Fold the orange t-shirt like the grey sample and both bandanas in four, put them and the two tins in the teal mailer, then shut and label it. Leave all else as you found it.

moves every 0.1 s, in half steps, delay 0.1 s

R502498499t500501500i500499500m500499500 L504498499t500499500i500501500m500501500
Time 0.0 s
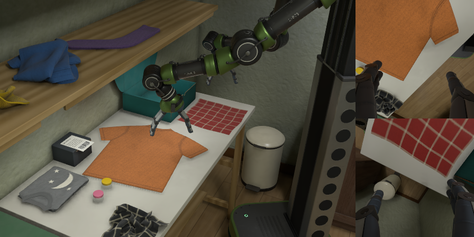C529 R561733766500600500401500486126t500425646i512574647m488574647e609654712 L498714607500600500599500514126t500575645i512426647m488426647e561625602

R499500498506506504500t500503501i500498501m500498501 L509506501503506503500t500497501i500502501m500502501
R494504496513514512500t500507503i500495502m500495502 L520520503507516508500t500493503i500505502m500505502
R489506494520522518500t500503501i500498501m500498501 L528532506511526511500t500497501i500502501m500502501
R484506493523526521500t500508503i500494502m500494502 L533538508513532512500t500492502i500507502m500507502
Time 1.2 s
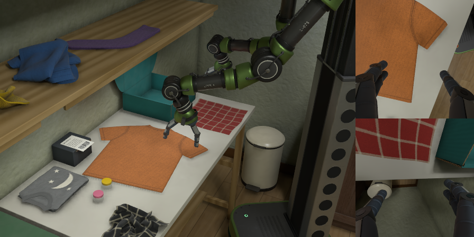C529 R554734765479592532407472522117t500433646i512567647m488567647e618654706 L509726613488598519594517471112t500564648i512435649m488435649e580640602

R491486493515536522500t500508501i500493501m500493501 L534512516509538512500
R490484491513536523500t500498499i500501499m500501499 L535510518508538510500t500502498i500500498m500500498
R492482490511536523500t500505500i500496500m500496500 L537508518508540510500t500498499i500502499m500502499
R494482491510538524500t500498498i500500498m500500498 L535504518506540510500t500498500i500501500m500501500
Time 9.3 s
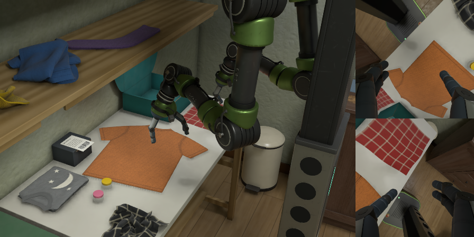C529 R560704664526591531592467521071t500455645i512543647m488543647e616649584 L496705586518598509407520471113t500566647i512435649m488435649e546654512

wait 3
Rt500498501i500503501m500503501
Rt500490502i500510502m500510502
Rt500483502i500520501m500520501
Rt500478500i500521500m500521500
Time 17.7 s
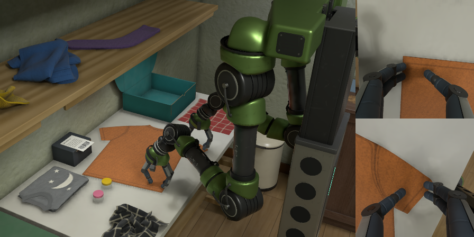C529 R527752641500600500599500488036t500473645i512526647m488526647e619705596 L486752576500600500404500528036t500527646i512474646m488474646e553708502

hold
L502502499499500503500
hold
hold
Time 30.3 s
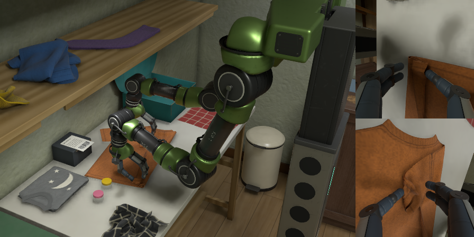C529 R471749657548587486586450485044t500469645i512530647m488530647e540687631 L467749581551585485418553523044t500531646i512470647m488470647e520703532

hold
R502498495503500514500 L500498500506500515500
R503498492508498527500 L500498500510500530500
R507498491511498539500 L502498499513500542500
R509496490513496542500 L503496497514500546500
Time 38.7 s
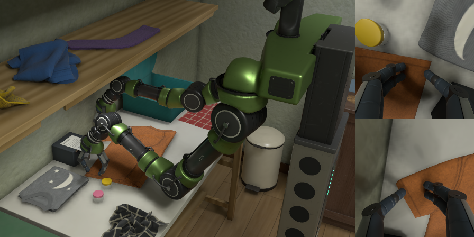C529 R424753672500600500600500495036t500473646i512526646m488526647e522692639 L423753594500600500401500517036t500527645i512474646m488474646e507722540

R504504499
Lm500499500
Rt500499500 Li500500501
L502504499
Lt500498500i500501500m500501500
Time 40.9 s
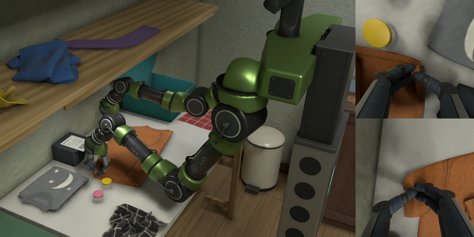C529 R428754672500600500600500495000t500495641i512507644m488507644e526698638 L427754593500600500401500517000t500506641i512493644m488493644e510724539

R506500498i500489495
hold
Rt500513494 Lm500512495
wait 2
Ri500488494m500487494 Li500512495
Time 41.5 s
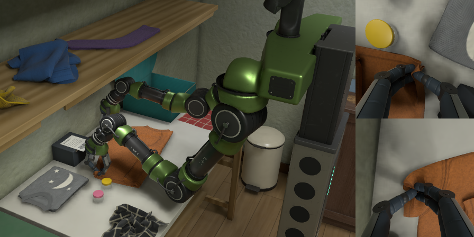C529 R429754672500600500600500495000t500495641i512507644m488507645e527699638 L428754593500600500401500517000t500506641i512493644m488493644e510724539

Rt500513493i500488495
Lt500486493
L502500499m500512494
R506486498501500504500 L504494499501502504500
R509466496503502507500i500488494 L504486499501502508500
R517450495502502510500 L506480498502502510500m500513494
R525440492503504512500 L507474497503502512500
R534442489503504512500 L511474496503502512500
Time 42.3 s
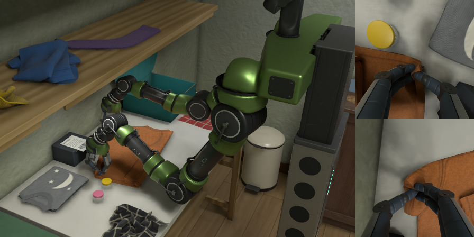C529 R430750671497600501600503494000t500495641i512507644m488507645e529702637 L428753593497600501402497518000t500506641i512493644m488493644e512725538

R543446485503504512500 L513476495503502514500
R553452481503504512500 L514478497504502511500
R559456481503504512500 L515478494504502511500
R567462478503504512500 L517482493503502512500
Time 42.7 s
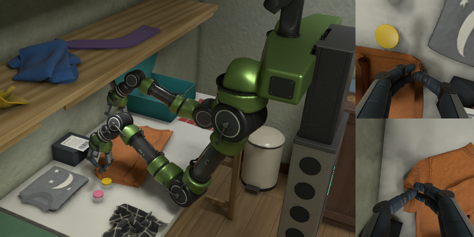C529 R436741670490599502599511492000t500495641i512507644m488507645e536710634 L430749592490599503402490519000t500506641i512493644m488493644e515727536

R568466477503504512500 L519484493503502512500
R555476480 L515488494502502510500
R532486487501502504500 L509492496502500506500
hold
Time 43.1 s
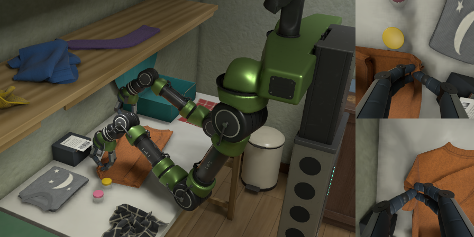C529 R446736666483598504598518490000t500495641i512507644m488507645e546718631 L432746591484599504403483520000t500506641i512493644m488493644e519729534

hold
hold
hold
hold
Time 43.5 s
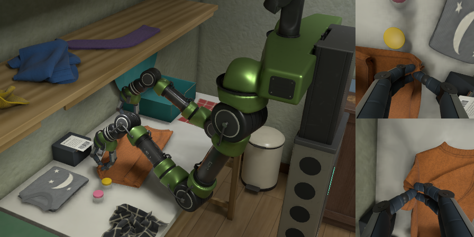C529 R448735666483598504598518489000t500495641i512507644m488507645e547719630 L432746591483598505404482520000t500506641i512493644m488493644e519729534

R528494489501500504500 L507496497501502504500
R553490481501502508500 L513494495501502508500
R574492475503504512500 L519494493503502512500
R580494473503504512500 L522494491503502514500
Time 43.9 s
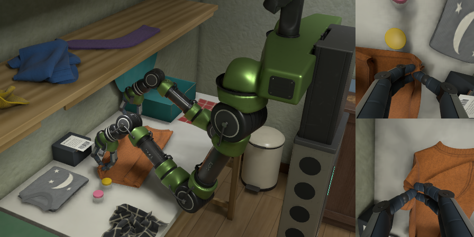C529 R452734664480598505597520489000t500495641i512507644m488507645e550721629 L433745591480598505404480520000t500506641i512493644m488493644e520729533

R580502473503504512500 L520498492505502513500
R576508474503504512500 L520500492504502511500
R572516476503504512500 L519504493504502511500
R568522477503504512500 L517506493503502512500
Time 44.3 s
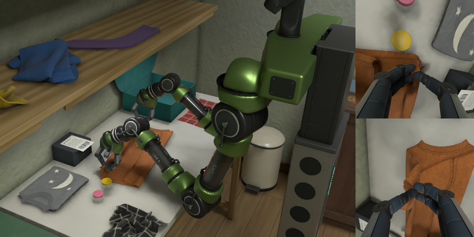C529 R465735660473596507595528487000t500495641i512507644m488507645e563729624 L437745590473596508406472521000t500506641i512493644m488493644e526732529

R563526479503504512500 L517508493503502512500
R555530482503504512500 L515508494503502512500
R547536483503504512500 L513510495503502512500
R538540487504504511500 L509512496503502514500
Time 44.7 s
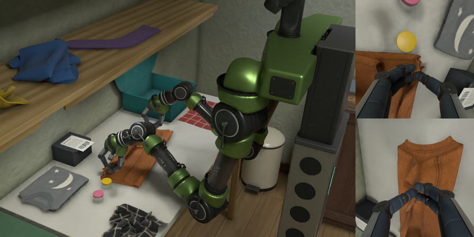C529 R475739657466594509593535485000t500495641i512507644m488507644e577734618 L439746589467594510409466521000t500506641i512493644m488493644e530733525

R528544489504504511500 L507514497505502513500
R520542492503504512500 L507514497504502511500
R513530495 L506510498503502507500
hold
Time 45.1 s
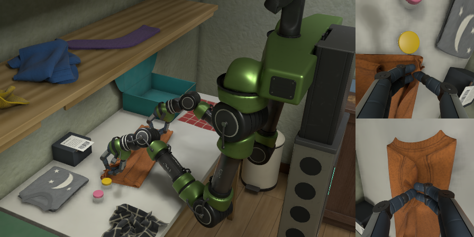C529 R479745656461592511590540484000t500495641i512507644m488507644e588736613 L440748589461591512411460522000t500506641i512493644m488493644e535735522

R502506499
hold
hold
hold
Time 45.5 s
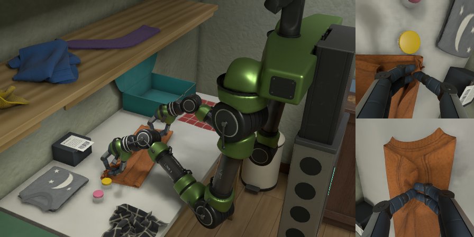C529 R479748656460591512589542484000t500495641i512507644m488507644e590736612 L440749589460591512412458522000t500506641i512493644m488493644e536735521

hold
Rt500509496i500491496m500491496 Lt500490495i500509496m500509496
R502496499t500498501i500501500m500500499 Lt500501501i500499500m500499500
Rt500489504i500508502m500508502 Lt500510504i500492502m500492502
R504496499t500487504i500510502m500509502 L502496499t500511504i500491502m500491502
Rm500508502 Lt500510503i500492502m500492502
Rt500496501i500504501 Lt500504501i500497501m500497501
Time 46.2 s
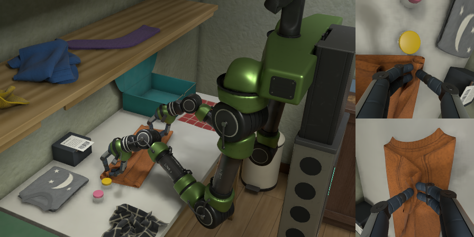C529 R480747656460591512589542484009t500487644i512512646m488512646e590736612 L440749589460591512412458522009t500513645i512487646m488487646e536735521

hold
Rt500496500i500504500m500504500 Lt500503500i500497500m500497500
Rm500504500 Lt500504500i500496500m500496500
R501498497
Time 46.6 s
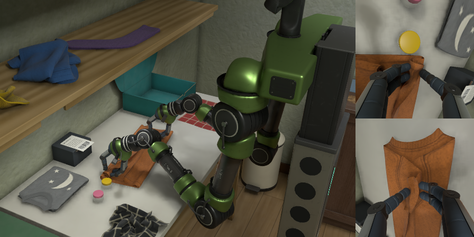C529 R480747656460591512589542484020t500481645i512518647m488518646e591736612 L440749589460591512412458522019t500519646i512483647m488483647e536735521

hold
Rt500497500i500504500m500504500 Lt500503500i500497500m500497500
R502496499t500496500i500504500m500504500 L501498497t500504500i500496500m500496500
R504496499
Ri500502500m500502500
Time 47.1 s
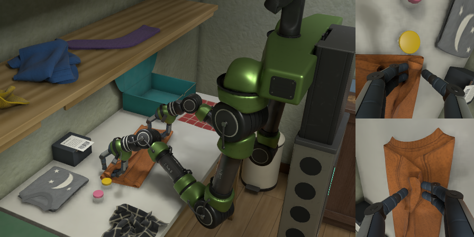C529 R480747656460591512589542484028t500477645i512522646m488522647e591736612 L440749589460591512412458522028t500523646i512478647m488478647e536735521

Rt500497500i500504500m500503500 L502498499t500502500i500497500m500497500
Rt500496500i500505500m500505500 Lt500504500i500495500m500495500
Rt500496500m500504500 L502496499t500504500i500496500
R502498499i500502500
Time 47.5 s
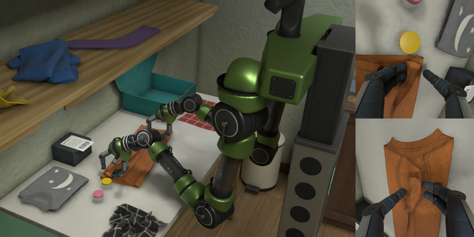C529 R480747656460591512589542484036t500473645i512526647m488526647e591736611 L440749589460591512412458522035t500526646i512474647m488474647e536735521

hold
hold
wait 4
R496498500497498488500 L502498499496498489500
R491496499495498476500 L500496500493498477500
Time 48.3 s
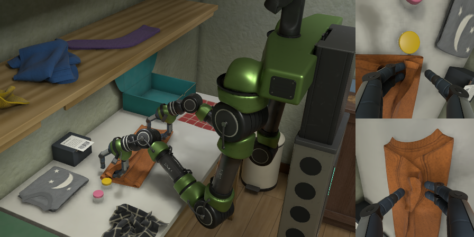C529 R480747656460591512589542484040t500471645i512528647m488528647e591736611 L440748589460591512412458522040t500529646i512472647m488472647e536735521

R487494501491496467500 L497494499489500466500
R487494501489496461500 L497494499487500462500
R487492501489496461500 L499494498487500462500
R489492500489496461500 L502494499489500461500
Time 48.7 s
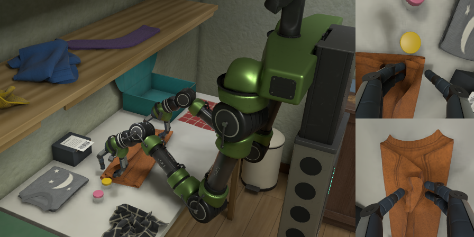C529 R479747656474596507595527484040t500471645i512528647m488528647e581734616 L440748589475596507406473523040t500529646i512472647m488472647e529733526

R493496498490498463500 L504496499490500465500
R497502497491500467500 L503500497491500467500
R499506496490500470500 L503506497490502470500
R499508496491500471500 L503508497491500471500
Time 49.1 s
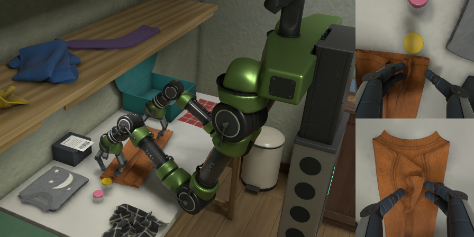C529 R478747656493600502599507485040t500471645i512528647m488528647e568731621 L441748589493600502403492524040t500529646i512472647m488472647e520730532

R499508498491500471500 L504508494491500471500
R501508497492500473500 L505506496492500473500
R511504496494500481500 L510504494494500479500
R519502493 L515502494
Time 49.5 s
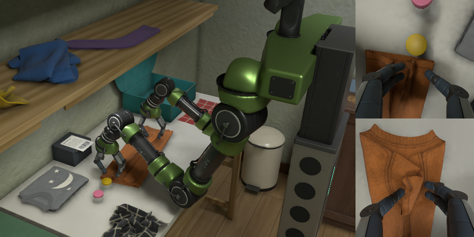C529 R478748655510599497598490485040t500471645i512528647m488528647e560728624 L441750588510599497403510524040t500529646i512472647m488472647e514726536

R527500492 L519500493
R530500490 L521500494
R530498490 L523500493
R529500491 L521500494
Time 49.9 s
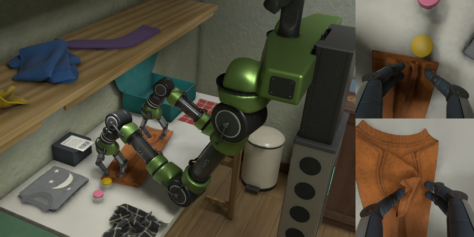C529 R480749654516599495597483485040t500471645i512528647m488528647e561728624 L444750587517598495404518524040t500529646i512472647m488472647e514726536

R529500491 L520500492
R529500491 L520500492
R530500490 L521500494
R530500490 L523500493
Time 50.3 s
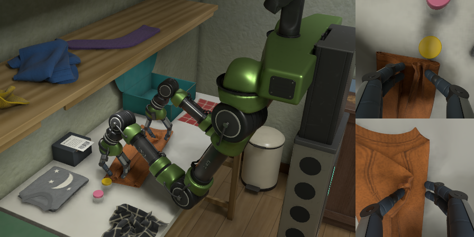C529 R486749653516599495597483485040t500471645i512528647m488528647e565730622 L447750586517598495404517524040t500529646i512472647m488472647e516728535

R529500491 L521500494
R529500491 L520500492
R528500489 L520500492
R529496491 L521496494
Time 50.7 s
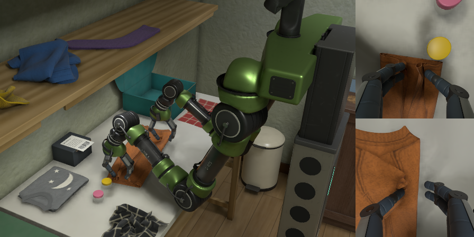C529 R490749651516599495597483485040t500471645i512528647m488528647e569731621 L451751585517598495404517524040t500529646i512472647m488472647e519729533

R526478494 L522474496
R521456498 L521450498
R517440500 L520430501
R513436501 L520428503
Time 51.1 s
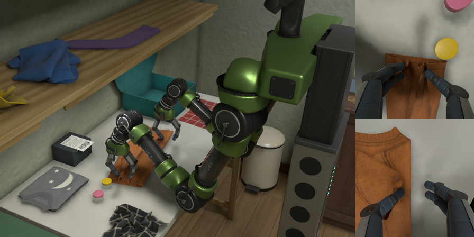C529 R495746650516599495597483485040t500471645i512528647m488528647e571732620 L454747584517598495404517524040t500529646i512472647m488472647e520729533

R510452503 L516448502
R507472502 L509470501
hold
hold
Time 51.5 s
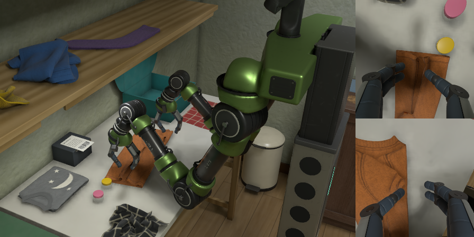C529 R496738651516599495597483485040t500471645i512528647m488528647e568731622 L456738585517598495404517524040t500529646i512472647m488472647e518728536

hold
hold
B504500500
B514499500
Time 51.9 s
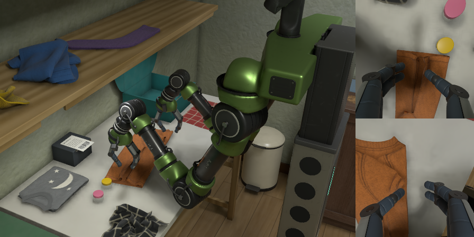C529 R496738651516599495597483485040t500471645i512528647m488528647e568731622 L456738585517598495404518524040t500529646i512472647m488472647e518728536

B527498500
R494504502 B536497499
B537498499
B529498499
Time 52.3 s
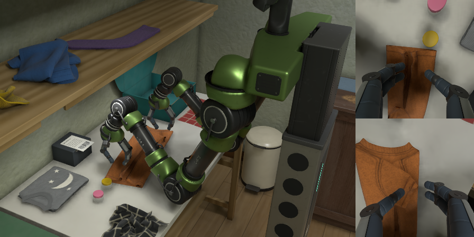C529 R486738657516599495597483485040t500471645i512528647m488528647e559731627 L446738591517598495404518524040t500529646i512472647m488472647e509728541

R507494495500500500500 B514499500
hold
hold
hold
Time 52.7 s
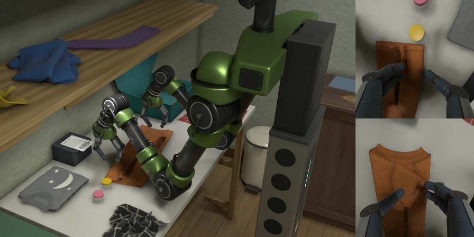C529 R481738660517598495597483485040t500471645i512528647m488528647e553731631 L441738595517598495405518524040t500529646i512472647m488472647e502728545

R494504502
hold
hold
hold
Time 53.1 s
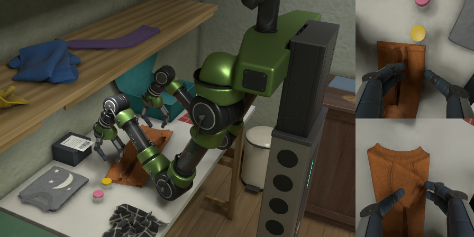C529 R481738660517598495597483485040t500471645i512528647m488528647e553731631 L441738594517598495405518524040t500529646i512472647m488472647e503728545

hold
hold
hold
hold
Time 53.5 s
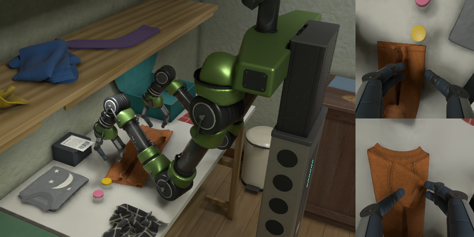C529 R482738660517598495597483485040t500471645i512528647m488528647e553731631 L442738594517598495404518524040t500529646i512472647m488472647e503728545

hold
hold
R502490499e498492501 L502490499e498492501
R502476499e498476501 L502476499e498476501
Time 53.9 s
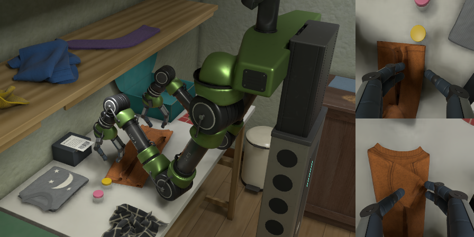C529 R481738660517598495597483485040t500471645i512528647m488528647e553731631 L441738594517598495404518524040t500529646i512472647m488472647e503728545

R502458499e498460501 L502460499e498460501
R501450497e500450500 L502452499e500450500
R501456497e500454500 L501456497e500454500
R501472497 L501470497
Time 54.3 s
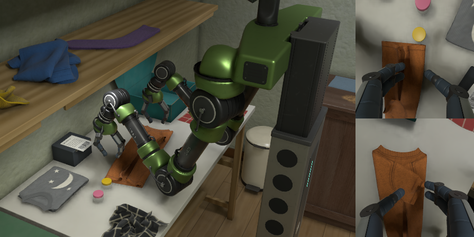C529 R481731660517598495597483485040t500471645i512528647m488528647e553726631 L441732594517598495404518524040t500529646i512472647m488472647e502723545

hold
hold
hold
L502498499
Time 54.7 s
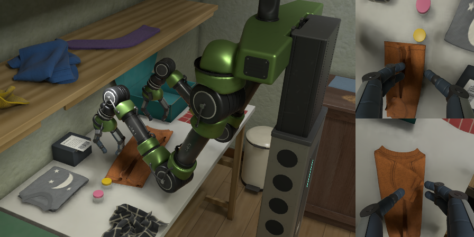C529 R481729660517598495597483485040t500471645i512528647m488528647e553722631 L441729594517598495404518524040t500529646i512472647m488472647e503719545

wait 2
R507498502500498500500 L505496513510488498500
R512498504501494502500 L508496527520474496500
R516498507501492502500 L508494538528464495500
R514498507501492502500 L506494543530462495500
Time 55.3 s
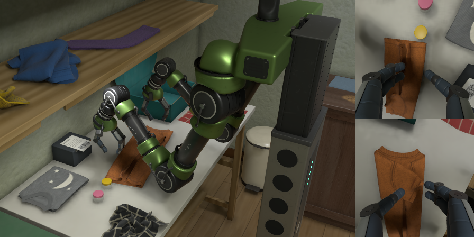C529 R482729660517599495598483486040t500471645i512528647m488528647e553722631 L442729596518598500403517519040t500529646i512472647m488472647e503719545

R513500510502492499500 L503492546530462495500
R513500510502492499500 L502492549529462493500
R513502510502492499500 L502490549529462493500
R512500508500492500500 L500490548529464493500
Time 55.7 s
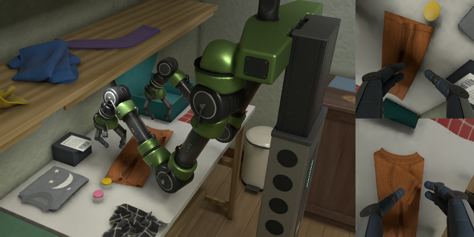C529 R484729662516599497598483490040t500471645i512528647m488528647e554722631 L442728604518596521402519501040t500529646i512472647m488472647e503719545

R510500509501492502500 L499488546529464493500
R510500509501492502500 L498486544530464490500m500501500
R510502509501492502500 L496484545530462488500
R512502508500492500500 L494482545532462487500
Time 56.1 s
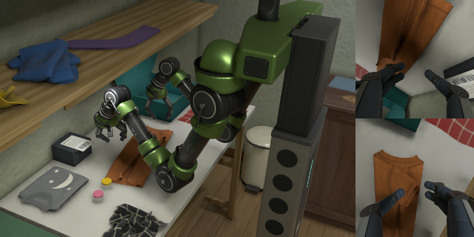C529 R485729663516599498598484494040t500471645i512528647m488528647e555723631 L442726612516591538404523486040t500529646i512472647m488472647e503719545

R512502508500492500500 L492482546532462487500
R510502509502492499500 L492482544530462488500
R510502509503492501500 L493480542530464488500
R510500509503492501500 L492480540530464488500
